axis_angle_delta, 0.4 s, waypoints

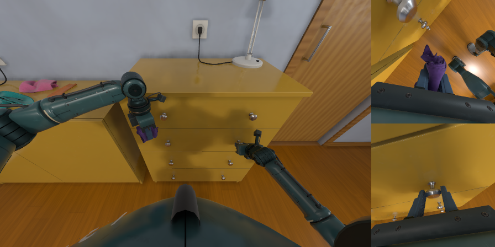R 532 -304 74, 76 -1 -64, 0 -100 2, 34. L 442 146 260, 0 0 -100, -86 -51 0, 17. Base. Head 0 43. Camera 112 0 628, 73 0 -68, 0 -100 0

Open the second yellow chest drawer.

right position: -1.0 0.2 0.0; rotation: 0.53 0.60 -0.60 0.3; gripper: 0.0
left position: 0.0 0.0 0.0; rotation: -0.04 0.03 -1.00 0.3; gripper: 1.5
base: 0.0 0.0 0.0
head: 0.1 0.0
